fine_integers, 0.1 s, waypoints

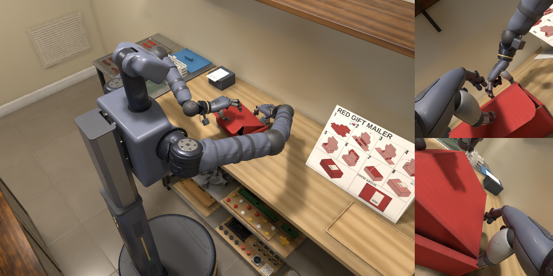R 654 -9 854, 6 26 -97, 21 94 26, 84, tips 15 -3 124, 23 96 126, 6 96 125, -10 40 66, -21 39 60. L 511 38 953, 58 -17 -79, -76 23 -61, 56, tips 15 -12 125, 24 -82 125, 6 -82 125, -10 -40 66, -21 -39 59. Base. Camera -295 -849 1975, 42 58 -70, 78 -62 -5
65435,-896,85401,3370,30666,4087,8398,1458,-285,12414,2339,9609,12567,649,9617,12517,-969,4036,6596,-2139,3875,5971,51087,3792,95306,-15832,21346,-7224,5556,1507,-1157,12452,2352,-8213,12520,628,-8212,12537,-952,-3976,6565,-2132,-3906,5922,0,0,0

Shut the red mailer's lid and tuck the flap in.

65430,-863,85417,3373,30663,4090,8362,1498,-294,12488,2333,9604,12570,639,9467,12516,-972,4043,6602,-2117,3867,5971,51369,3925,94526,-14657,19753,-9325,6033,1442,-562,12428,2392,-8067,12493,626,-8076,12505,-954,-3980,6581,-2119,-3909,5944,-1,0,0
